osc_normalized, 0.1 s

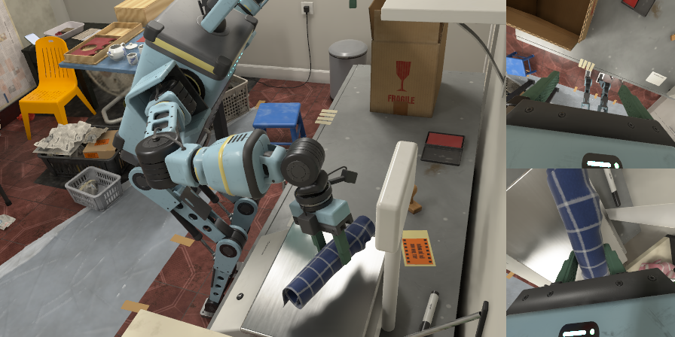R 541 -635 190, 26 -14 -95, 82 -48 30, 46. L 511 181 419, 0 0 -100, 0 -100 0, 110. Base. Camera 636 -1317 921, -26 76 -59, 96 24 -12

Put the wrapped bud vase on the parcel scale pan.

[-0.030, -0.029, -0.071, -0.004, -0.003, -0.006, 0.34, 0.000, 0.000, 0.000, 0.000, 0.000, 0.000, -1.00, 0.000, 0.000, 0.000]
